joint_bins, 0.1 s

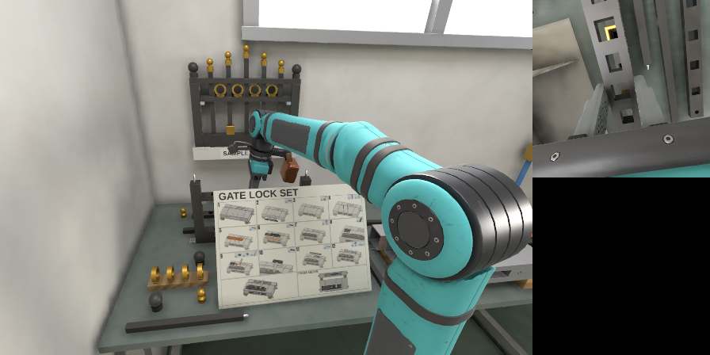R joints 5 -5 103 10 79 103, 623 -12 181, 7 17 -98, 94 -34 1, 30. Base. Camera -70 323 615, 78 -44 -44, -47 -88 3

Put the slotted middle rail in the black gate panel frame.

128 128 128 128 128 128 103 128 128 128
